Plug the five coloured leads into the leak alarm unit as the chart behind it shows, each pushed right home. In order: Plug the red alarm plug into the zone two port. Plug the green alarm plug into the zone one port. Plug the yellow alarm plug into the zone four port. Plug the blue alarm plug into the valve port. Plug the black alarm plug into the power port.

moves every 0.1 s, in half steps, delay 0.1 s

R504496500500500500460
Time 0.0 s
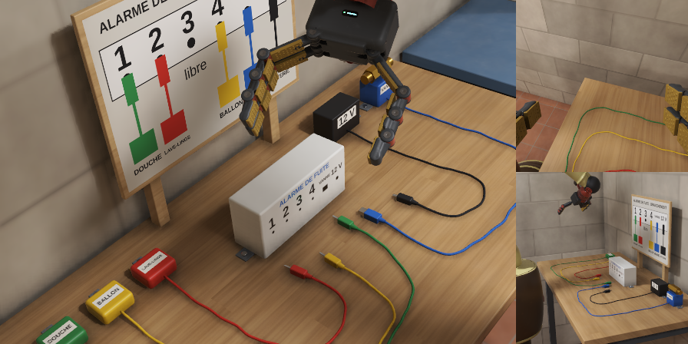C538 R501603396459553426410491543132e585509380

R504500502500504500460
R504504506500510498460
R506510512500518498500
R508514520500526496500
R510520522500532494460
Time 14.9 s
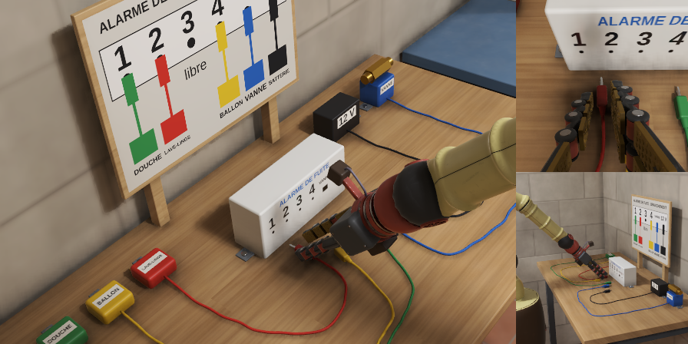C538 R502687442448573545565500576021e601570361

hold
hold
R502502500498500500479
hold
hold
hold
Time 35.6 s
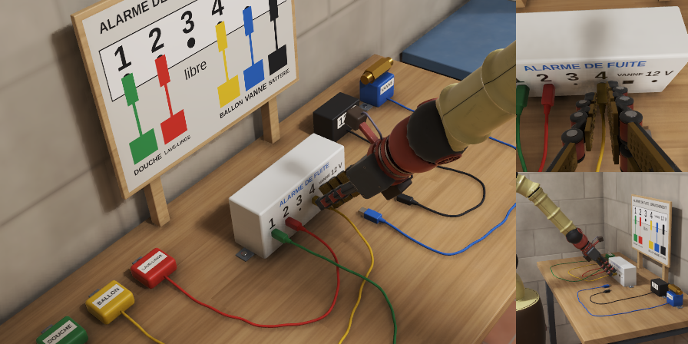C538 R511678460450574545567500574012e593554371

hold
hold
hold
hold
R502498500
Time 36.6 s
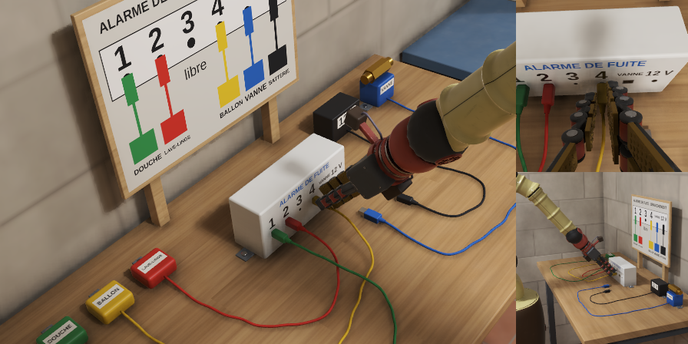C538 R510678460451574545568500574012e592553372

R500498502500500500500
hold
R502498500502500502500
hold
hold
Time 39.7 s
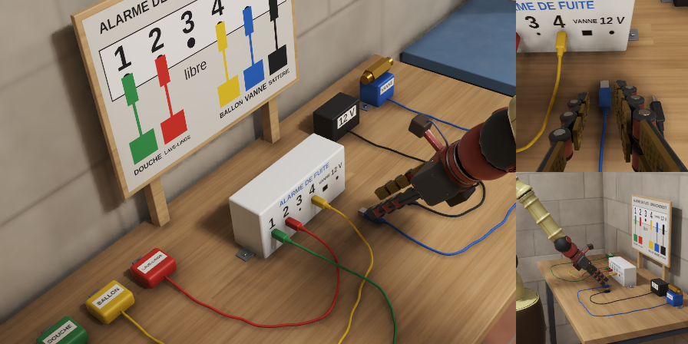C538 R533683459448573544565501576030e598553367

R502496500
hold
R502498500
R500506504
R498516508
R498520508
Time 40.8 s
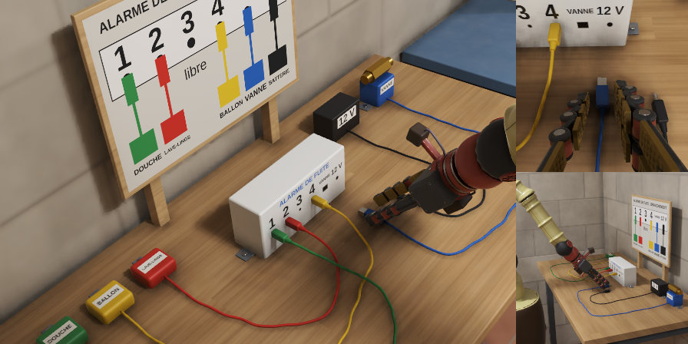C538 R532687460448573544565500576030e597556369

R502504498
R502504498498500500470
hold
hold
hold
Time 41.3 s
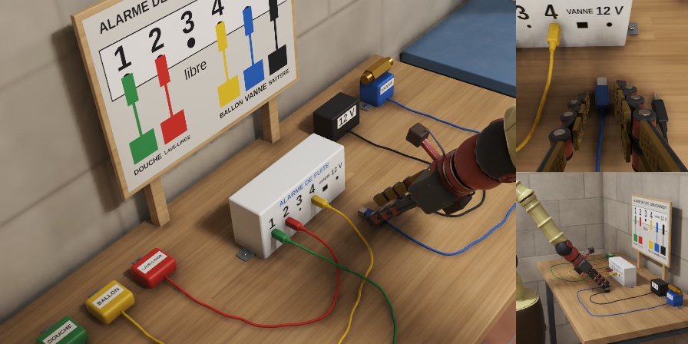C538 R532687460448573545566500575030e597557369

hold
hold
hold
R502502496
hold
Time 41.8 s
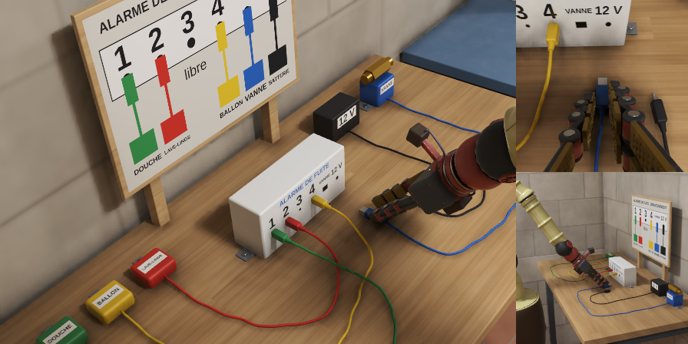C538 R533687460449573545566500575015e597557369

hold
R498484498
R490466500500502500500
R466452510
R444456516500504500500
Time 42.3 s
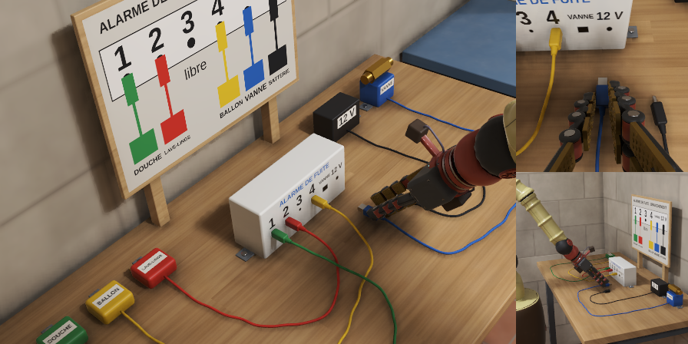C538 R531683460449573545566500575015e597554368

R442468518
R454482514
R474490508
R490494502
hold
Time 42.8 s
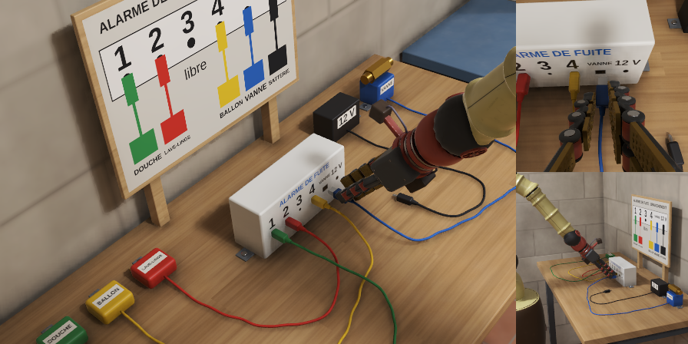C538 R519678464450573546567500574015e594552371

hold
R502496500
hold
hold
R500496502
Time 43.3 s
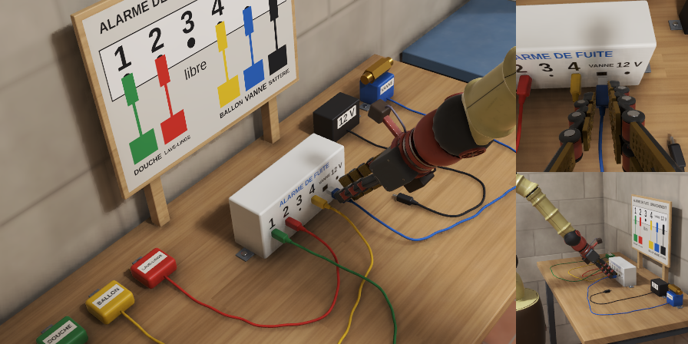C538 R519678464449573546567500574015e594552371

R496494504
R494496506
R494498506
R494498506
R494496508
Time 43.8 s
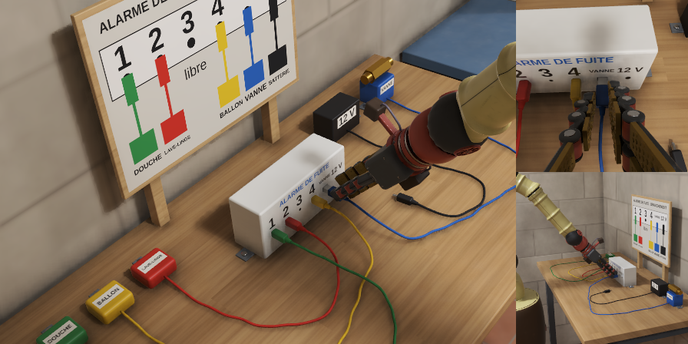C538 R517678465449573546567500574015e593552373

R492496508
R490496510
R490496510
R490496512
R488496514
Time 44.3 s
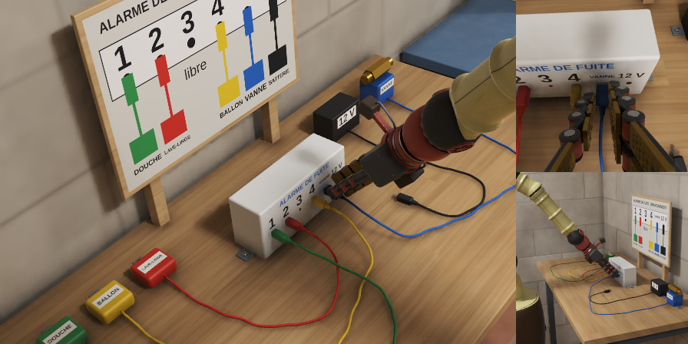C538 R516678467450574546567500574015e591552375

R488496514
R502496500
R502496498502500502500
hold
hold
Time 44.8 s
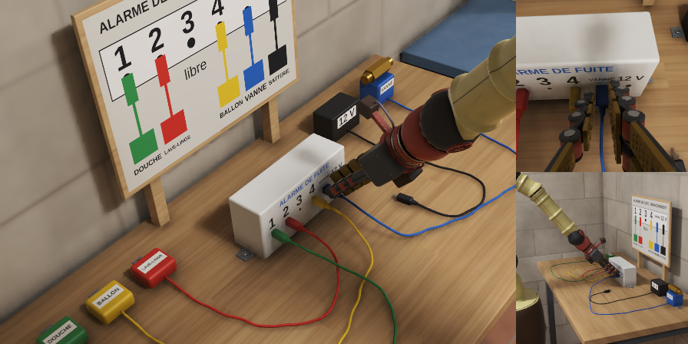C538 R516678467450573546568500574015e591553375

hold
hold
R502496498
R504496496
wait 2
R502496498
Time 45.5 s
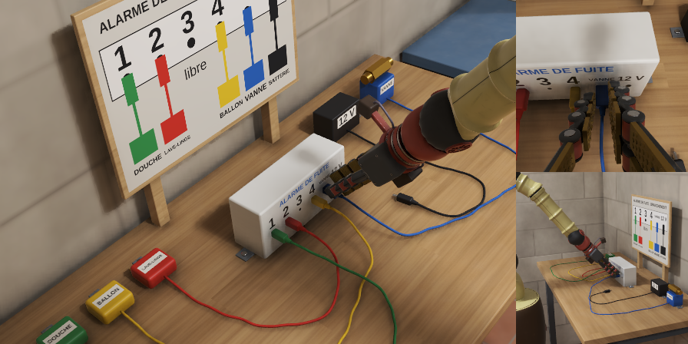C538 R516678467450573546568500574015e592553374

hold
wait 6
R502496498500500500514
R502496498500500500509
hold
hold
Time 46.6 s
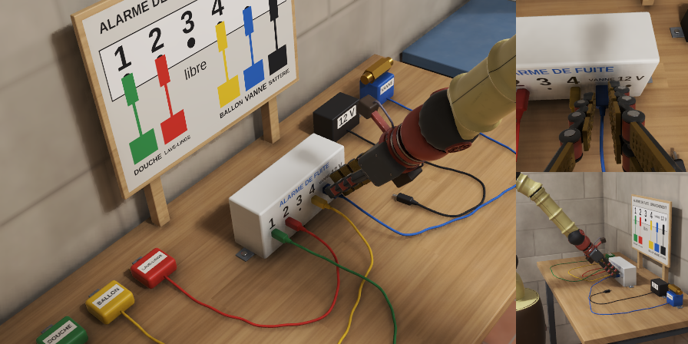C538 R515678467450573546568500574015e592553375

R502498500
hold
R504494498
R512482490
R526470484500500502506
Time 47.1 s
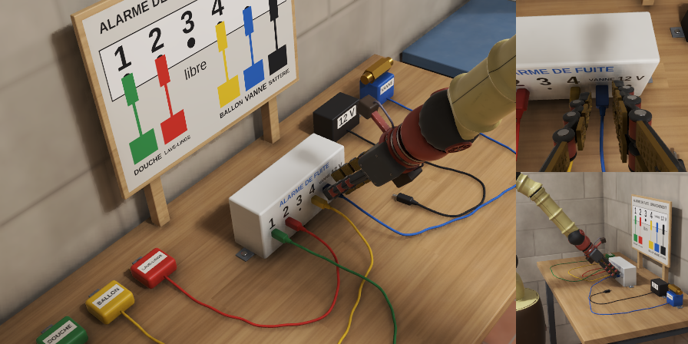C538 R516677467450573546568500574024e592552374

R550468486500496502500
R572478494500494500500
R588496504498492500500
R596512512498490500500
R594530514500490500500
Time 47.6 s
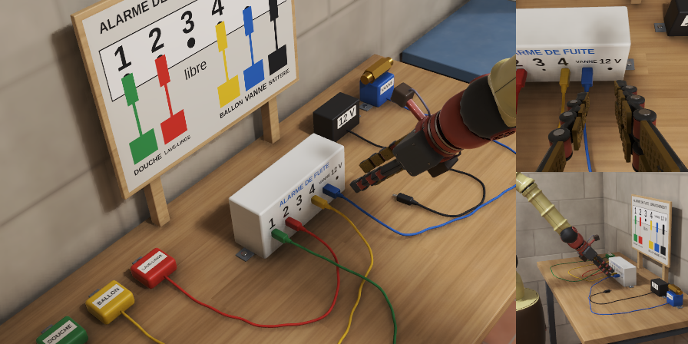C538 R529672465448573544565500576030e597547369

R582542512500490498500
R560542508
R538532506
R520516502500500500500
R512506500
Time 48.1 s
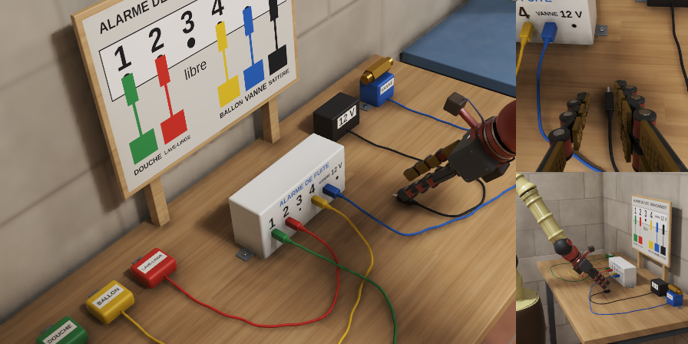C538 R548682468445573540559500580030e597550377

hold
hold
R500498498
hold
R500500498
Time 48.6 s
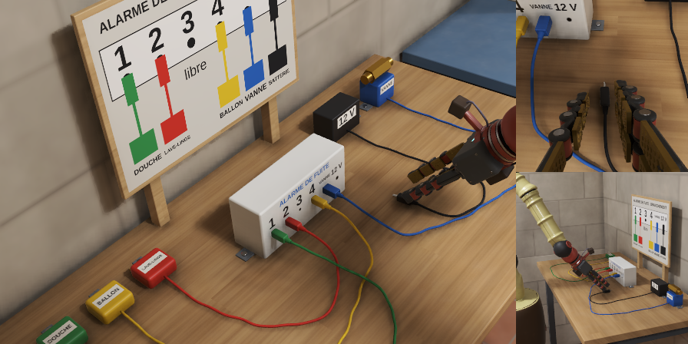C538 R549683468445573540559501580030e597550378

R500510502500502500500
R498520504500504500500
R498520504500504500500
R500512502500504500500
R502506498
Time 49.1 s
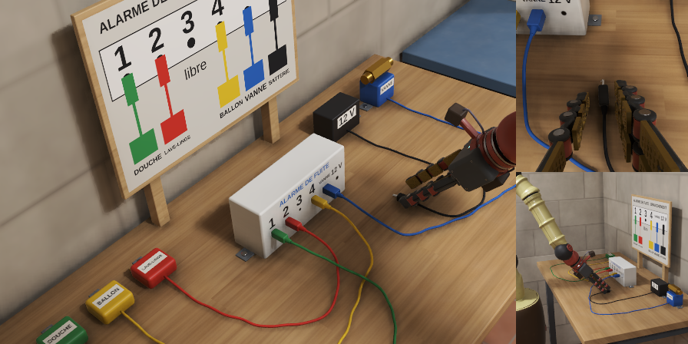C538 R548687469446573541561501579030e597552381

R502504496
hold
hold
hold
R502504498500500500470
hold
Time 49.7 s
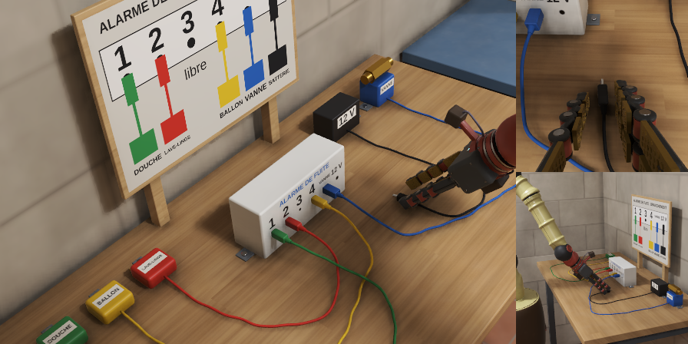C538 R548687469446573542562500579030e597552380

hold
hold
hold
R500504496498500500500
hold
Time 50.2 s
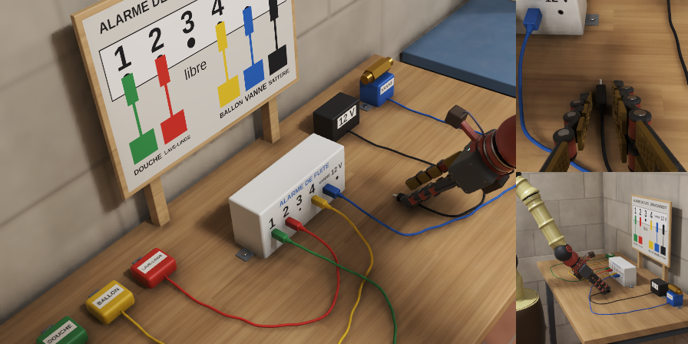C538 R548687470446573543562499579016e597552380

R500502494
hold
hold
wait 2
R496484496
R488468498498502500500
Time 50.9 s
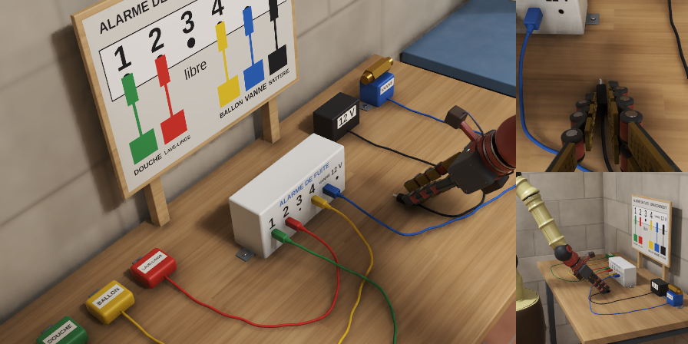C538 R548687469446573542562500579012e597552380

R464454502500504500500
R440458502500506500500
R418468504500508500500
R412482504500508502500
R426490504500506502500
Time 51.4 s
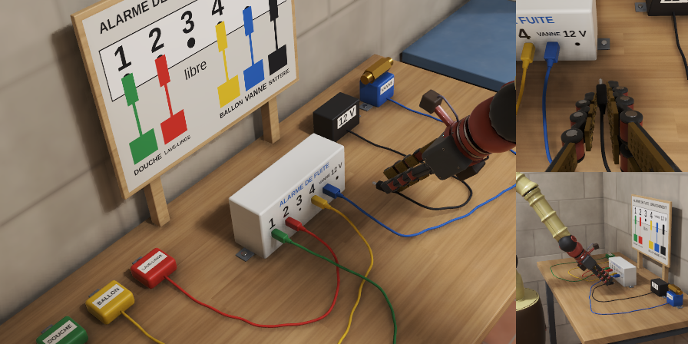C538 R534679470449574545566500575012e594550376

R450490502
R476492500
R490494500
hold
R500498498502500500500
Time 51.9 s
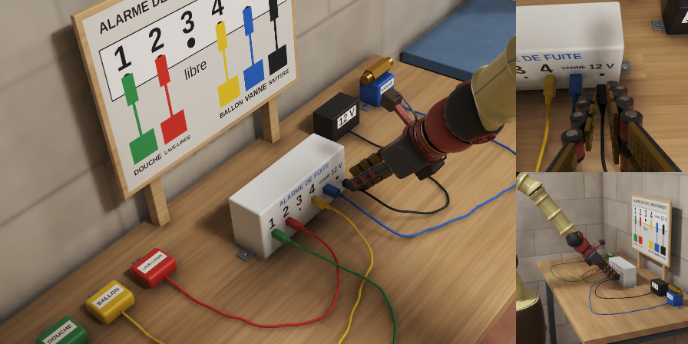C538 R524678470449573545567501574012e592550377

R502498498
hold
hold
hold
R502498502
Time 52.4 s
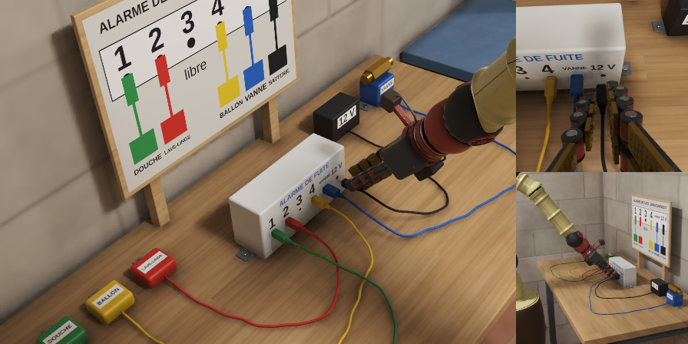C538 R524678470450573546567500574012e593551376

R502496506
R500496508
R496496508
R494496506
R492496506
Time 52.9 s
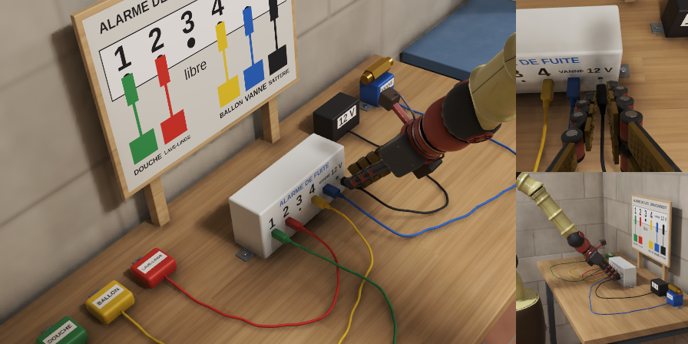C538 R523678472450573546567500574012e592551378

R492496508
R490496510
R488496512
R486498514
R488498512
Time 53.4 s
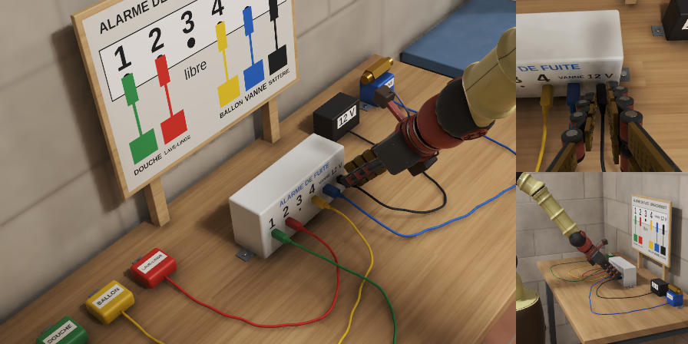C538 R522678473450574546567500574012e590551380

R504496500
hold
hold
hold
hold
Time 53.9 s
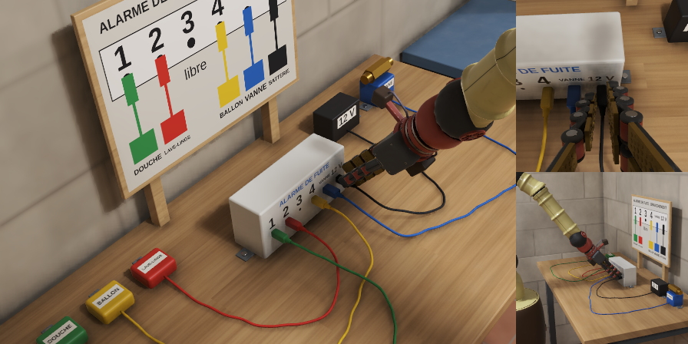C538 R522678473449573546567500574012e591551379

hold
R504496498
R506496496
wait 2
R502496498500500500500
hold
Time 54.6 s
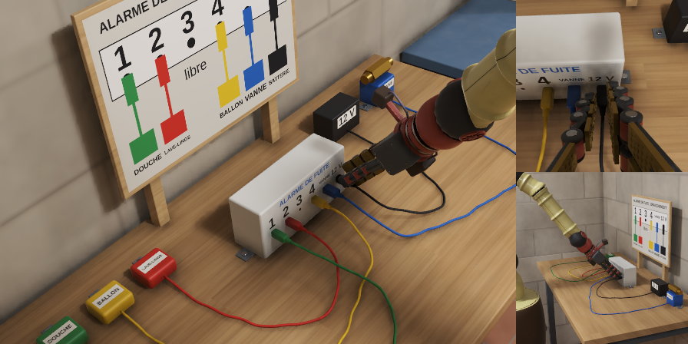C538 R522678473449573546567500574012e591551379

hold
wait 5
R502498500500500500514
R502498500500500500509
hold
hold
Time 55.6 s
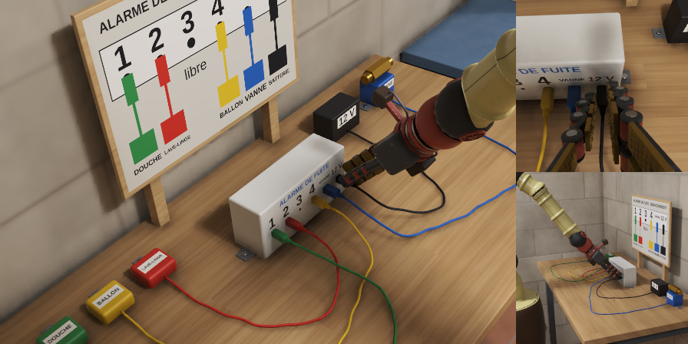C538 R522678473449573546567500574012e591551379

hold
R500496498
hold
R508488492
R520478486500502500523
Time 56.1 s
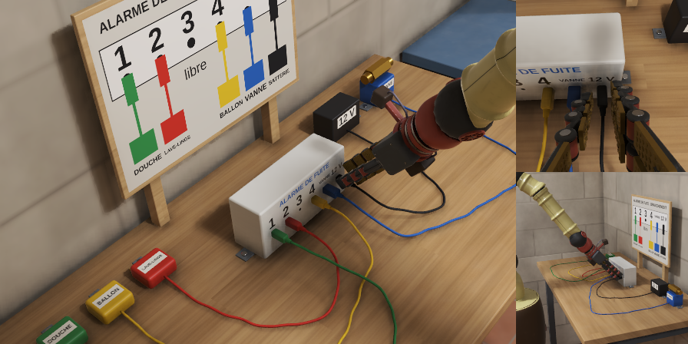C538 R521678473449573546567500574021e591551379

R528460474
R532448462
R532438448
R528438436
R522446440e540482422
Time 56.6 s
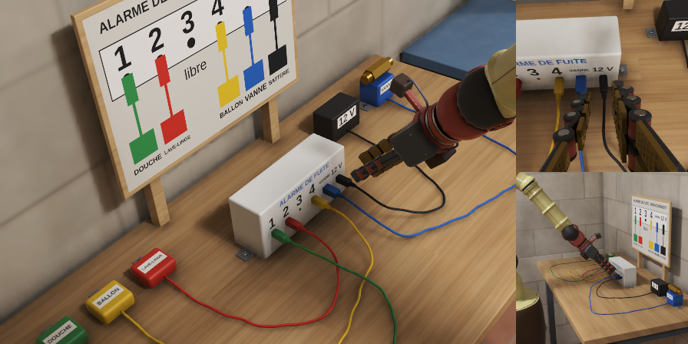C538 R529666464450573547568500573031e600543362

R516458452e534496436
R510470468e524500456
R506482480
R504490490
hold
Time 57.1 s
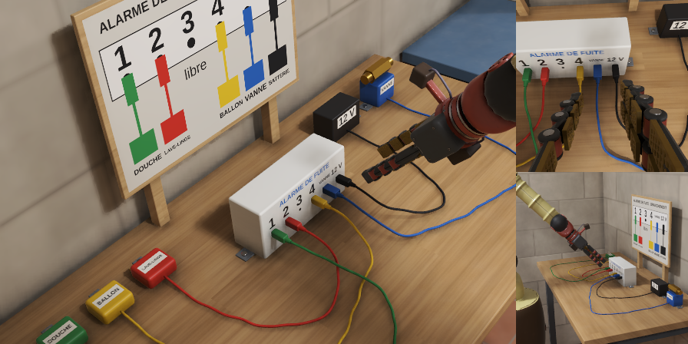C538 R532658454450573547568500573044e606543351

hold
hold
hold
hold
hold
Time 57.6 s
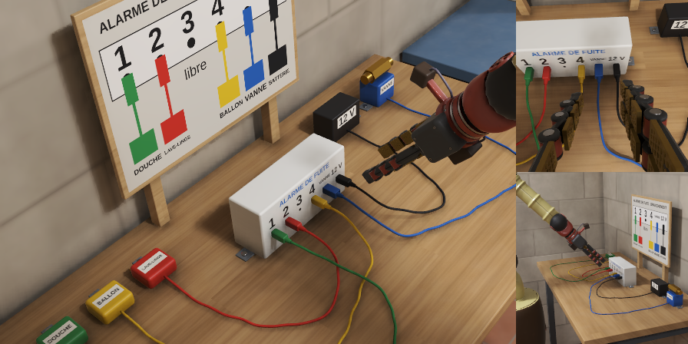C538 R532658454450573546568500573044e606542351

hold
hold
hold
hold
hold
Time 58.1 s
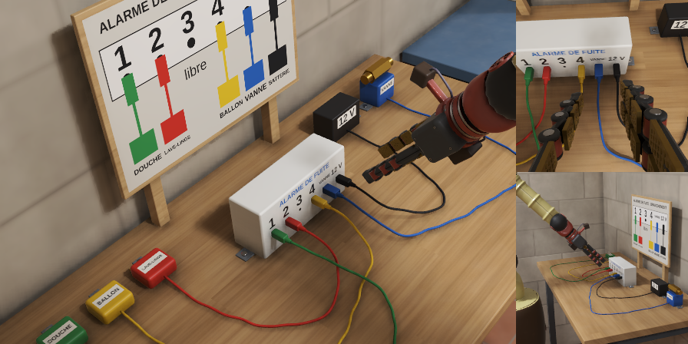C538 R532658454450573546568500574044e606542351

done
